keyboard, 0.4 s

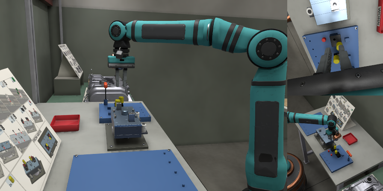R -94 185 985, 0 100 0, -97 0 -24, 18. Camera 1241, 1 23 97, 100 -3 0

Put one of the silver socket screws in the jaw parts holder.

> d25 f7 s46 e44
